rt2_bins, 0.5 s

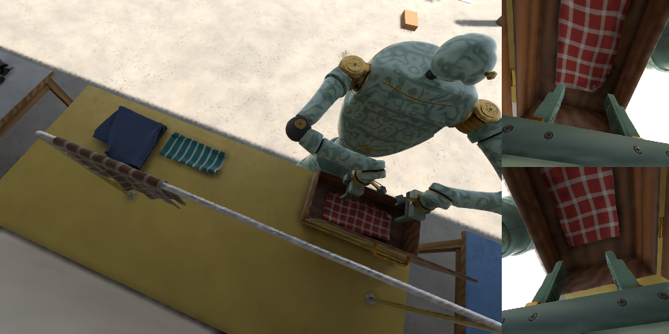R 410 -59 174, 5 0 -100, 100 2 5, 61. L 411 174 171, 6 0 -100, -100 -2 -6, 61. Base. Camera 856 -372 1073, -39 -10 -92, -38 92 6

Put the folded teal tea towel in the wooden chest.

0 128 128 128 128 128 128 113 128 128 128 128 128 128 114 129 77 128
